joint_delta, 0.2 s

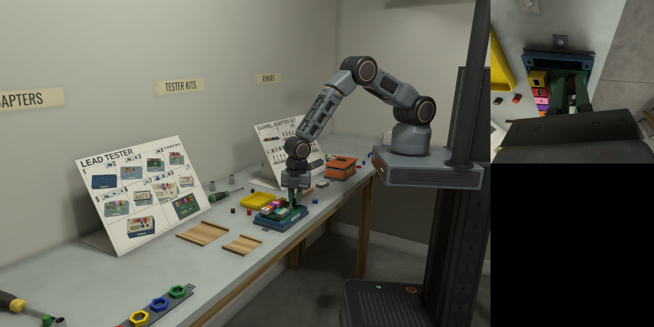R joints -31 55 89 -1 36 -47, 494 259 61, 1 0 -100, -98 21 -1, 14. Torso joints 584. Base. Camera 479 1469 540, 15 -95 -28, -99 -16 -1

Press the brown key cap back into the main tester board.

R500504499500497500486
